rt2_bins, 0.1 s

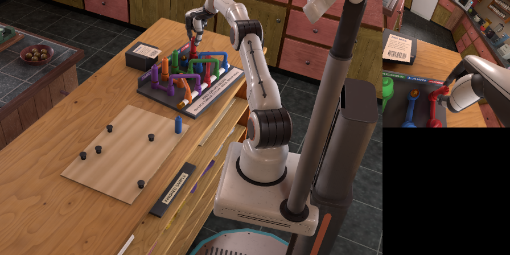R 470 -754 118, 0 0 -100, 71 -71 0, 14, tips 24 41 176, 22 90 178, 9 63 99, -14 59 88, -31 57 79. Base. Camera 84 1125 1234, 15 -74 -65, -97 -23 5

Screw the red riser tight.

0 128 128 128 128 128 128 226 122 130 128 134 126 128 128 128 128 128 128 128 128 128 128 128 128 128
